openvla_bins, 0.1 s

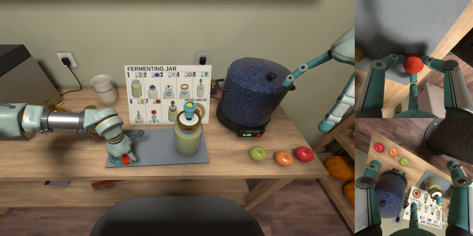R 315 -39 327, 0 69 73, -100 0 0, 142, tips 0 -82 147, 71 41 147, -71 41 147. L -219 173 644, 0 68 73, 88 35 -33, 37, tips 0 26 146, 24 -14 146, -21 -13 146. Base. Camera 618, 0 -69 -73

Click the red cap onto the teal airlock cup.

128 128 128 128 128 128 255 128 128 128 128 128 128 128 128 128 128 126 126 128 128 128 40 128 128 128 128 128 128 128 128 128 128 128 128
